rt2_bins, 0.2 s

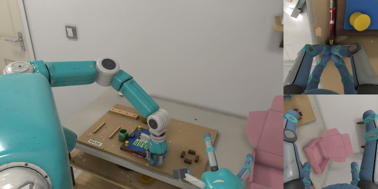R 438 -284 361, 59 78 -22, 78 -48 40, 126, tips 0 -73 123, 72 0 123, 0 72 123, -72 0 123. L 486 83 30, 0 1 -100, 9 100 1, 3, tips 0 9 120, 8 0 120, 0 -7 120, -7 0 120. Base. Camera 104 -590 771, 37 80 -48, 91 -41 1

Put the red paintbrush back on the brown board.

0 128 128 128 128 128 128 0 128 128 128 128 128 128 128 128 128 128 128 128 128 128 132 128 128 128 167 128 133 129 139 128 130 128 117 130 116 128 130 128 128 128
